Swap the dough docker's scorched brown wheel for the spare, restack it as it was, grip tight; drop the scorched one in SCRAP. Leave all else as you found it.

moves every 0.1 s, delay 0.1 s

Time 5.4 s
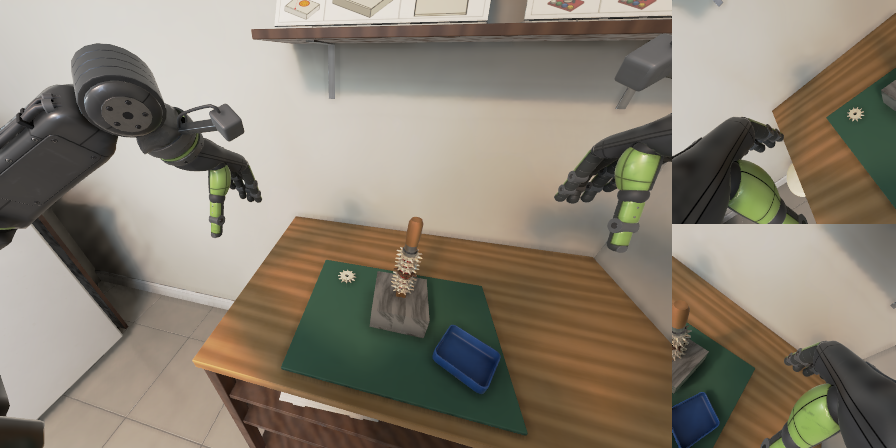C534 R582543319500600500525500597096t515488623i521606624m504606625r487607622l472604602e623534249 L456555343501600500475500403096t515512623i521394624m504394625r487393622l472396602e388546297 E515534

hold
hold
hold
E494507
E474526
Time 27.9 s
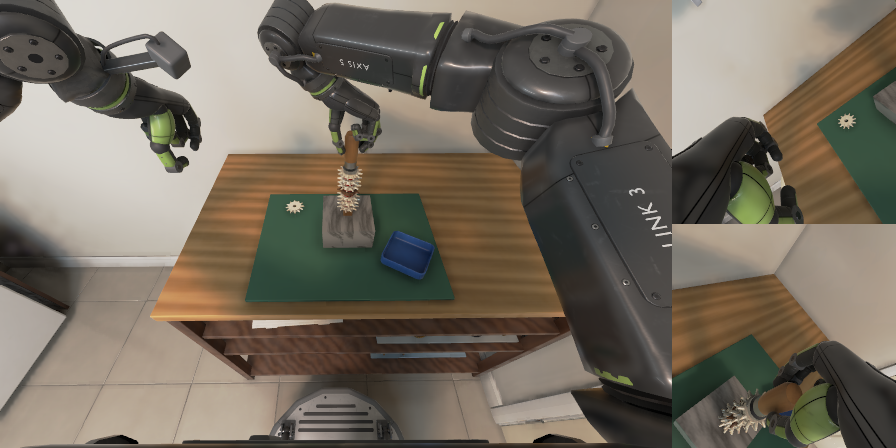C549 R507568362500600500594500535027t514526625i524567626m506568625r490540566l479539560e546522308 L439558337500600500501500400018t517476606i517430607m506456574r490460566l478460559e380541278 E500549

R503499499500455500500t502514496i499494498m500494498l501500497
R502498498500446500500t501512497i499494498r500500497
R502498498500444500500t500513496i499493498m500495498r500500497l501500497
R501499499500444500500t499512497m500495499r500500497
R501499499500444501500r500500497l500500498
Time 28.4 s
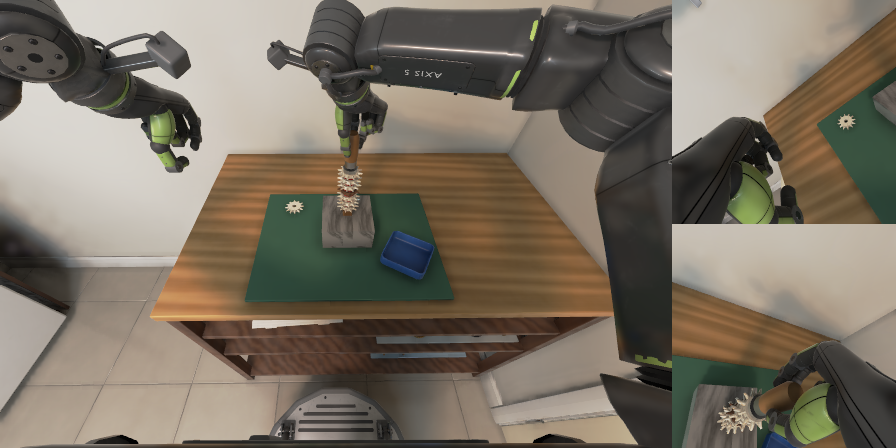C549 R507569362500600500535500594022t517529624i524566625m506566624r490540561l479539556e566519306 L439558337500600500501500400018t517476606i517430607m506456574r490460566l478460559e379541278 E500549

R501498498500445501500t498512497r500501497l500500498
R501498498500446500500
R501499499501451500500r500501498l500501498
R501499500501456501500
R501499500500463501500t499509498i500495499m500496499e505528505
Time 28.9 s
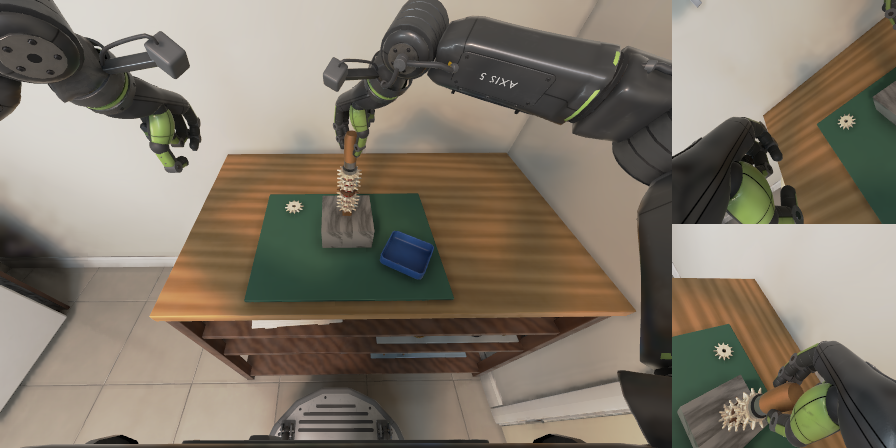C549 R507569362501600500444501583022t515528624i523566625m506565625r490541558l479540552e586529304 L439558337500600500501500400018t517476606i517430607m506456574r490460566l478460559e379541277 E500549

R501499499500480501500t500503500i500499500m500499500l500499501
R501499499500500501500t500499500i500501500m500501500r500500501
R501499498500523500500t500497500i500504500m500504500
R501499498500540500500t500496500i500505500m500504500
R500499499500549500500m500503500
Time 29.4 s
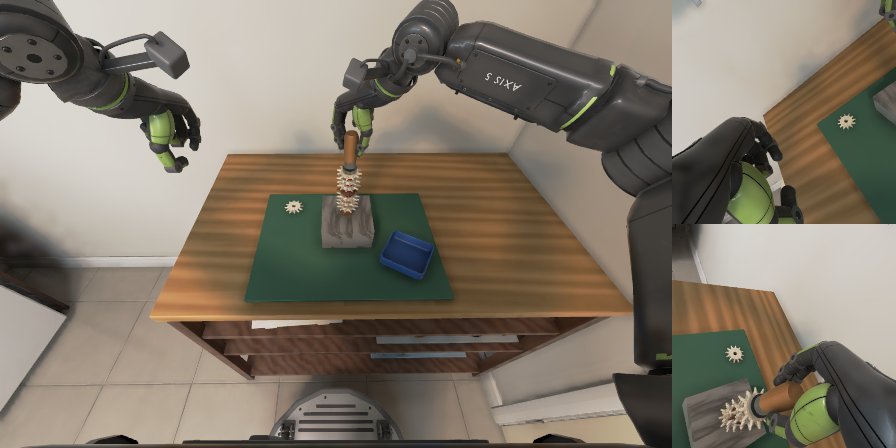C549 R507569362500600500442501581028t515526624i524569625m507568625r491541558l478539553e587534304 L439558336500600500501500400018t517476606i517430607m506456574r490460566l478460559e379541277 E500549

R500499499500552500500i500501500
R500499499500553500500t500498500m500501500r500500502l501500501
R500499500500555500500m500501500r500498503l500500503
R500499499500556500500r500498503l500500503
R500498498500556500500t500503500i500498500m500498500r499500506l500500505
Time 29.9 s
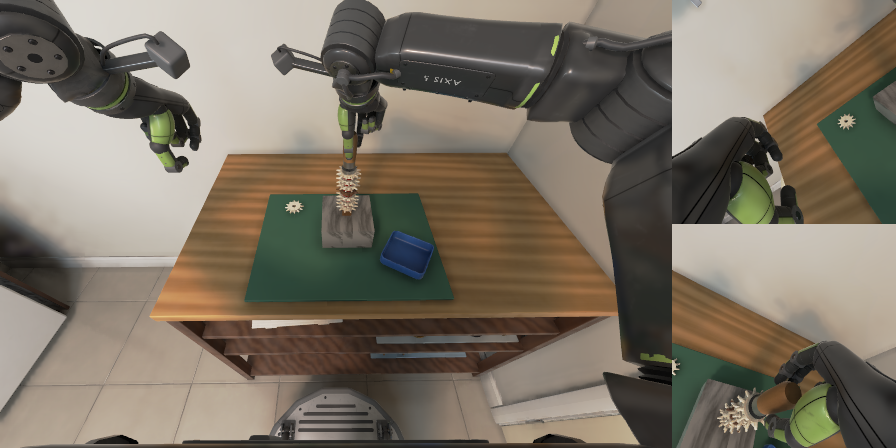C549 R507568363500600500536500593033t515522624i524571625m507571625r491539561l479539555e572523307 L439558337500600500501500400018t517476606i517430607m506456574r490460566l478460559e379541277 E500549

R501499498500555500500t500505500i500495500m500495500e443490500
R501499499500554500500t500505500
R501497499500538500500t500499500i500495500m500495500e461509501
R501500498500513500500t501504499i499500500m500500499
R503500499500484500500t501509498i499498499m500499499r500501498l501501498
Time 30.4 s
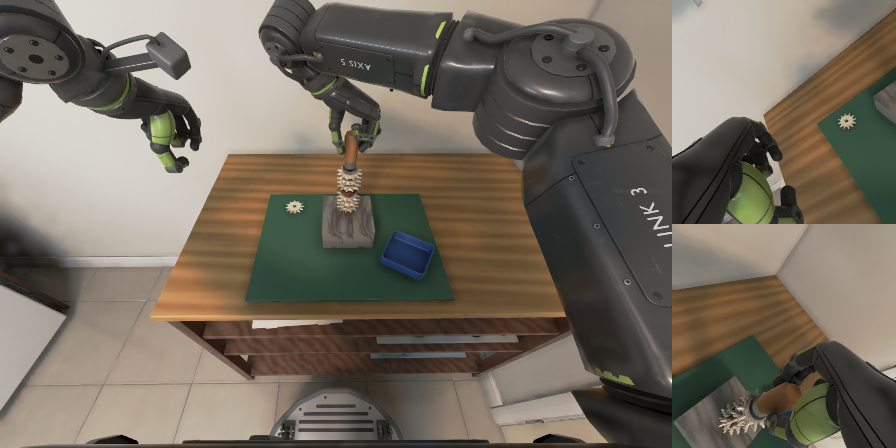C549 R507568363500600500594500534026t514525624i524566625m507565625r490540566l478539560e546522308 L439558337500600500501500400018t517476606i517430607m506456574r490460566l478460559e380541278 E500549

R503500499500460500500t502515496i499496498m500497498r500500497
R502499498500448500500t501512497i500494498l501500497
R501499498500445500500t500512497i500494499m499495499r500500497l501500498
R501499499500444500500i499493499r500500497l500500498
R501499499500443500500r500500497l500500498
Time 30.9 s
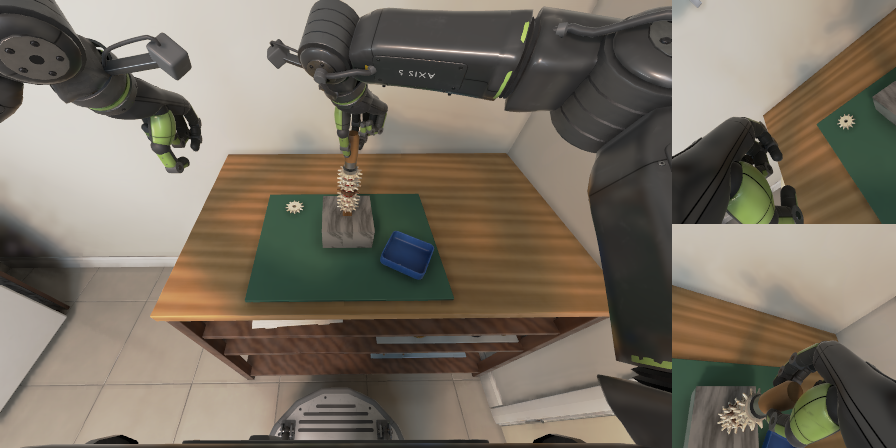C549 R507569362500600500541500591022t516529624i524566625m506565624r490540562l479540556e564520307 L439558337500600500501500400018t517476606i517430607m506456574r490460566l478460559e379541278 E500549

R501499499500444500500t499512497i499493498r500500497l500500498
R501499499500446501500
R501499499500450501500t498512497r500501497l500501498
R501499499501455501500
R500499499501460501500e507526504
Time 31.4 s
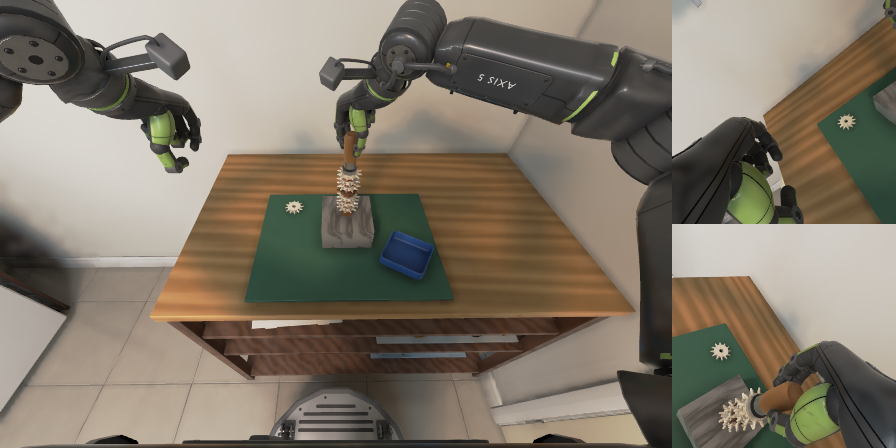C549 R507569362501600499447501585022t515529624i524566625m506565624r490540558l478540553e585529304 L439558337500600500501500400018t517476606i517430607m506456574r490460566l478460559e379541277 E500549

R501499499500474501500m501495498r500501499l500501498
R501499499500489501500e499512503
hold
Rr500502499
Rt500510498i499494499r500501499
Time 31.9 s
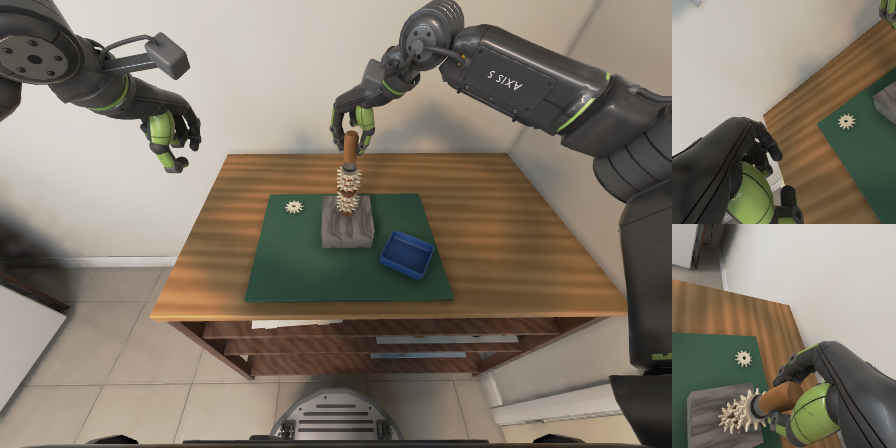C549 R507568362500600500423500564022t514528624i524566625m507565624r490542556l478541551e587537305 L439558336500600500501500400018t517476606i517430607m506456574r490460566l478460559e379541277 E500549

R501499499500502500500t500504499i500498499m500498499
R501499499500504500500t500499500i500501500m500501500r500499501
R501499499500519500500t500497500i500503500m500503500
R501499499500537500500t500496500i500505500m500504500
R500499498500547500500
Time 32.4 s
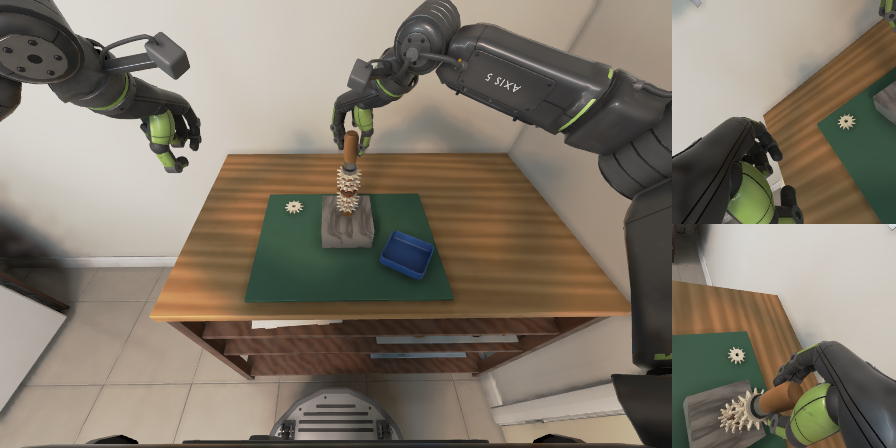C549 R507569362500600500438500578027t514526624i524568625m507567625r490542557l478542551e587535305 L439558337500600500501500400018t517476606i517430607m506456574r490460566l478460559e379541277 E500549

R500499498500550500500i500502500m500502500
R500499499500552500500t500498500m500501500r500499502l500499501
R500498500500555500500t501498500m500502500r500498503l501497503
R501498500500556500500r500499506l501498505
R501499499500556500500
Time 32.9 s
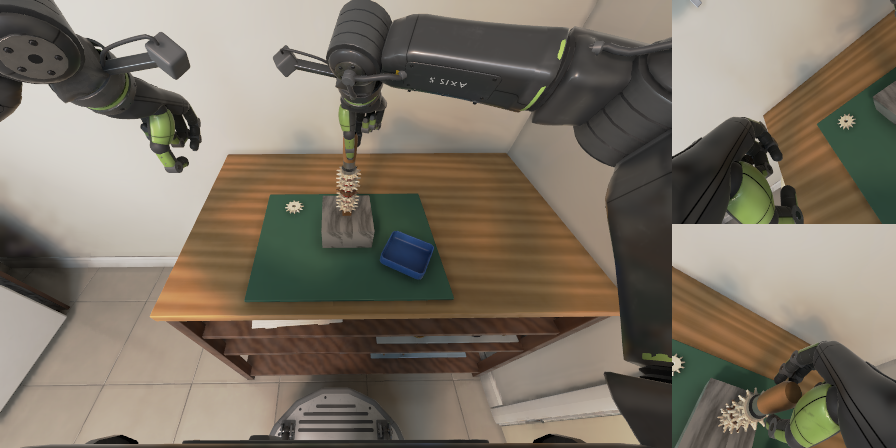C549 R507569363500600500530500595034t514522624i524571625m507571625r490540559l478539553e573524307 L439558337500600500501500400018t517476606i517430607m506456574r490460566l478460559e379541277 E500549

R500500498499555500500t500505500i500496500m500496500r500500506l500500506e443490501
R500499498499555500500t500504500m500496500e441492497
R501497498500545500500t500504500i500496500e454506500
Rt500499500i500496500m500496501
R502501499500493500500t501501500i499500500m500500501
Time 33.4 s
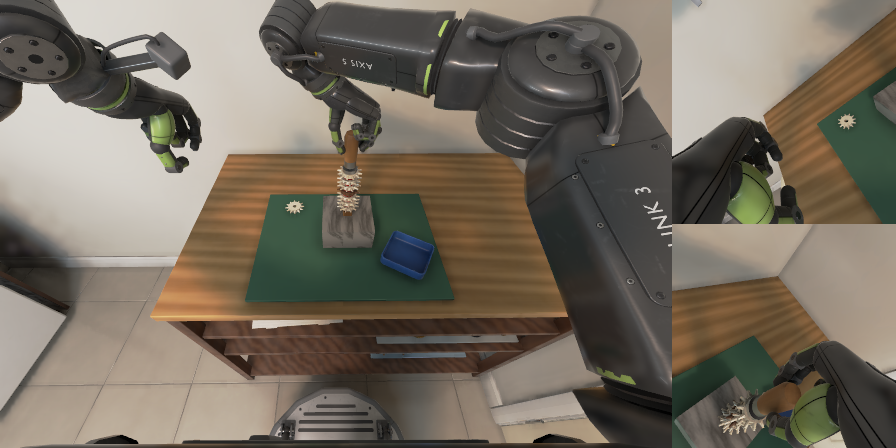C549 R507568362500600500594500535027t515525624i524567625m507568625r490540566l478539560e547522308 L439558337500600500501500400018t517476606i517430607m506456574r490460566l478460559e380541278 E500549

R503500499500466500500t501507498i499498499m499499499r500500498l501500498
R502499499500450500500t501513497i499496499m499497498r500500497
R502498498500445500500t501513497i499495499m500496498l501500497
R501498498500445500500t500513497i499494499m500496499r500500497
R501498499501444500500m500495499r500500497l501500497
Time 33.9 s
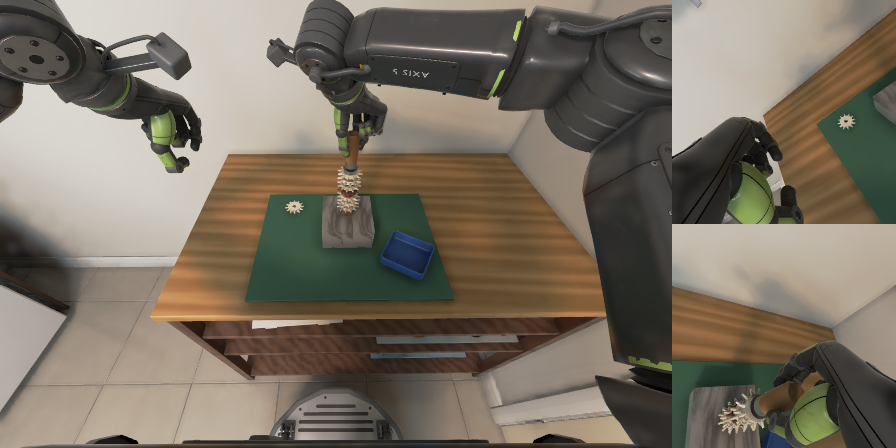C549 R507569362500600499546500589023t517528624i523566625m506566624r491540563l479539557e563520307 L439558336500600500501500400018t517476606i517430607m506456574r490460566l478460559e379541278 E500549

R501499499501444501500i500492498r500500497
R501499499500445501500t499512497r500500497l500500498
R501498499500449500500r500500497l500500498
R501498499500454500500
R501498499500458501500r499501498l500501498
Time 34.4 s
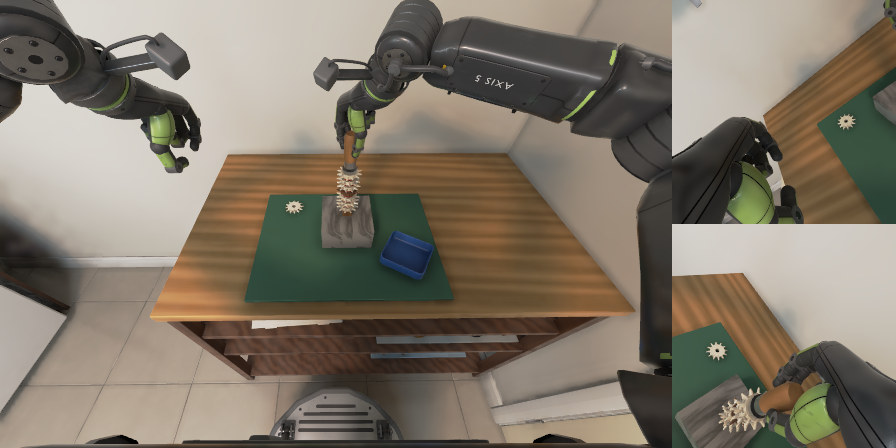C549 R507569362501600500451501587022t516528624i524566625m506565625r491540559l479539553e584528304 L439558337500600500501500400018t517476606i517430607m506456574r490460566l478460559e379541277 E500549

R501499499501470501500t499506498i499497499m500497499r500501500l500501500e503525505
Rt501500500i500501500m500499500r500500501l500500501
R501499499500509501500t500498500i500502500m500502500
R501499499499531500500t500496500i500504500m500504500
R501499499499545500500i500504500m500504500
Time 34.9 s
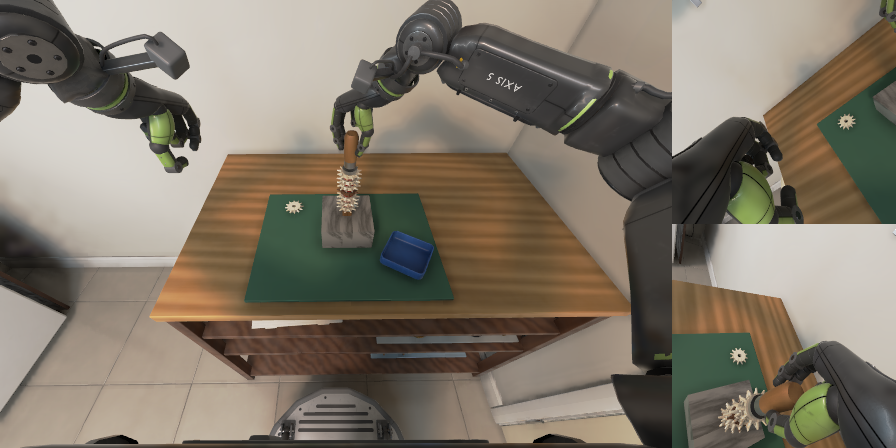C549 R507569362500600500434500575026t517526624i524568625m506567625r491540559l479539553e587535305 L439558336500600500501500400018t517476606i517430607m506456574r490460566l478460559e379541277 E500549

R500499499500550500500
R500499499500552500500r500500501l500500501
R500499499500554500500t500499500m500501500r500500502l500500502
R500498499500556500500t499498500m500501500l500500503
R500499499500556500500m500501500r500500502l500500503
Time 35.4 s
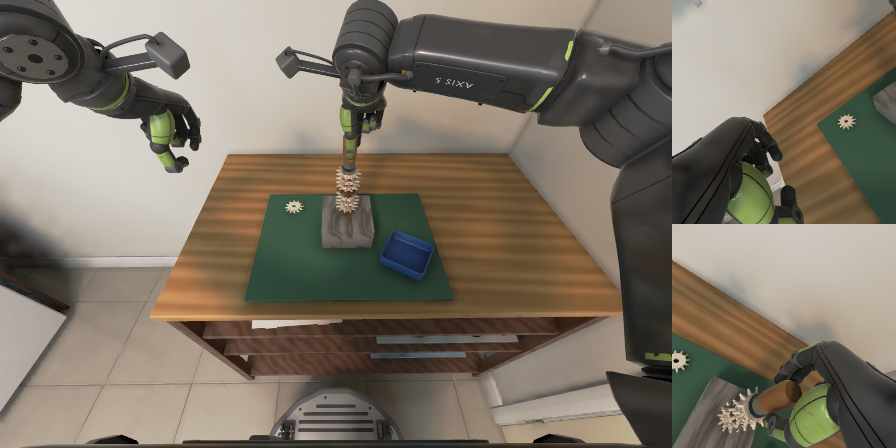C549 R507569362500600499524501597032t516523624i524571625m506570625r491540561l479539555e575524306 L439558337500600500501500400018t517476606i517430607m506456574r490460566l478460559e379541277 E500549

R500499499500555500500t499504500i499496500m500496500r499500505l500500504e446492503
R501500498500555500500t499504500e441490499
R501498498500550500500i500496500m500496500e447503500
R501498498500528500500t500499500i500501500m500501500
R502500499499502500500t501504500i500499500m500499500r500501500
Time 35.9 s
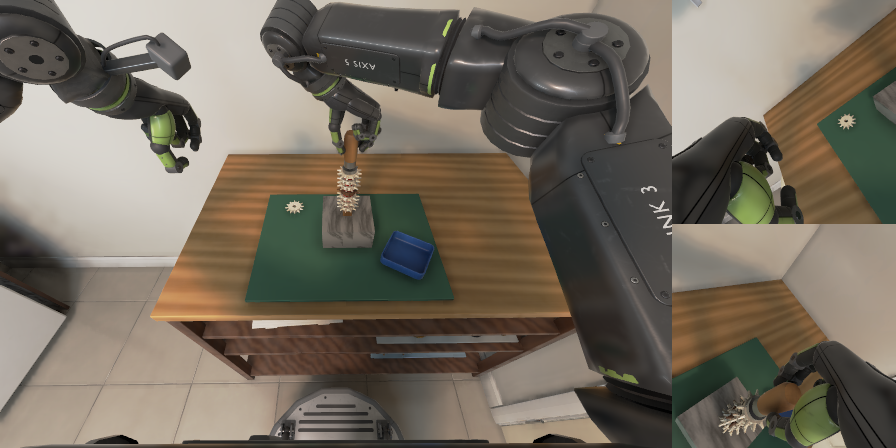C549 R507568362500600500593500536026t515525624i524567625m506567625r490540566l478539559e547521308 L439558337500600500501500400018t517476606i517430607m506456574r490460566l478460559e379541278 E500549

R503499500500474500500t501510498i499496499m500496499r500501498l501500498
R502499499500454500500t501514497i499493499m500493498r500500497
R502499498500446500500r500500497l501500497
R502499498500444500500t500513497i499493499r500500497
R501499498501443500500m500495498r500500497l501500498
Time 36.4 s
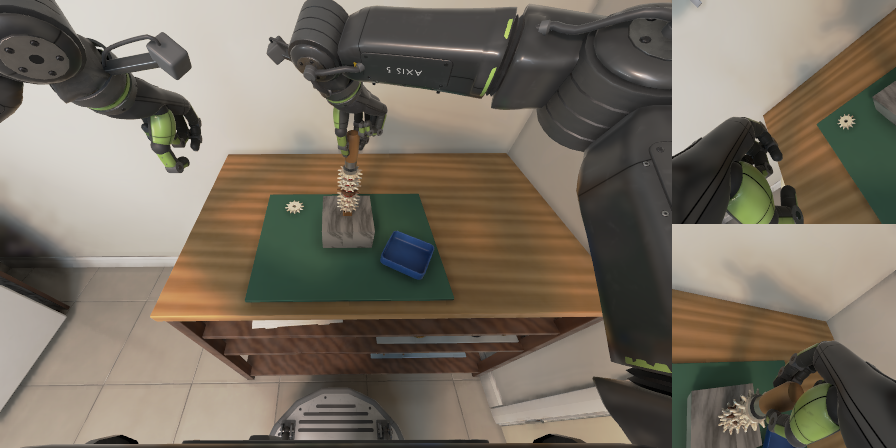C549 R507569363500600499552501585022t516528624i523566625m506565625r490540563l479539557e561519307 L439558336500600500501500400018t517476606i517430607m506456574r490460566l478460559e379541278 E500549

R501499499501444500500t499513497r500500497l501500498
R501499499500445500500l500500498
R501499499500447500500i500493498r500501497l500500498
R501499499500452501500
R501499499500457501500r500501498l500501498
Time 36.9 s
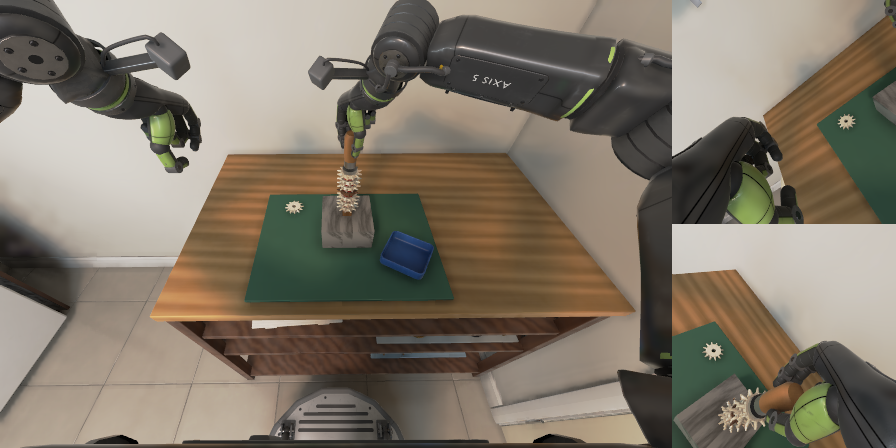C549 R507569362501600500456501590022t516528624i524566625m506565625r490540558l479540554e584527304 L439558337500600500501500400018t517476606i517430607m506456574r490460566l478460559e379541277 E500549

R501499499501464501500e505528505
R501499499501480501500
Rt499512496r500501499l500501499
R501499499500499500500
hold
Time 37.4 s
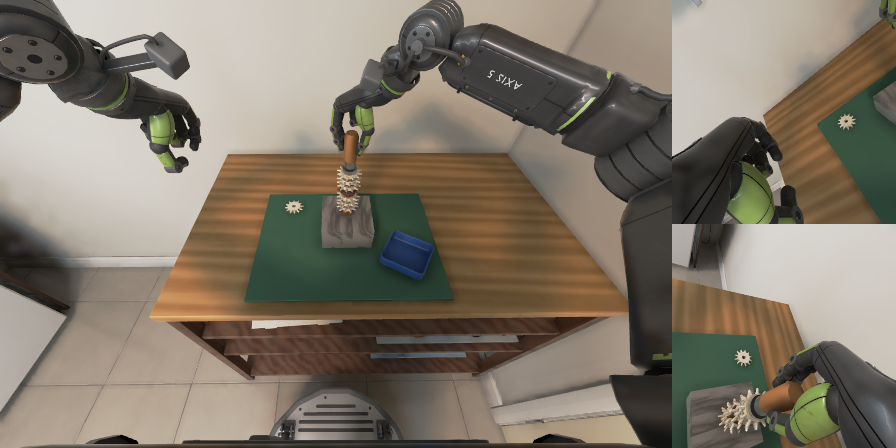C549 R507568362500600500423500564022t516528624i524566625m506565625r490542557l478541552e587536305 L439558336500600500501500400018t517476606i517430607m506456574r490460566l478460559e379541277 E500549

Rr499502499
Rt499508498i499496499m500496499r500501500
R501499499500502500500t500502500i500499500m500499500r500499500
R501499498500509500500t500499500i500502500m500502500
R501499498500526500500t500497500i500504500m500504500
R501499499500541500500t500496500i500505500m500504500
